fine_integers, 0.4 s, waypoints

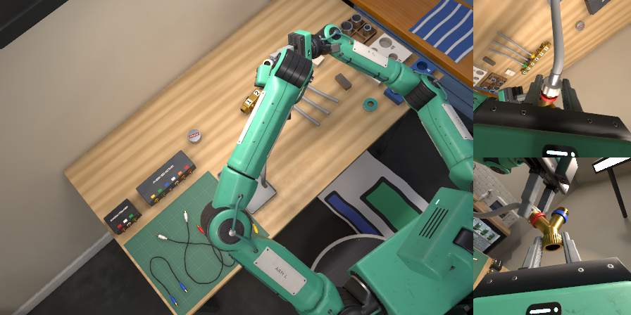R 685 -3 1338, -4 94 34, 48 -28 83, 33. L 633 54 1346, 42 1 -91, 62 73 30, 33. Camera 150 370 2332, 35 -12 -93, -57 -82 -11
68537,-329,133831,-3458,-15519,-21908,3334,63283,5388,134638,10058,25391,2409,3312

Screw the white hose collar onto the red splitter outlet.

68628,-365,133843,-3592,-15475,-21985,0,63207,5366,134944,9335,20362,11483,2503
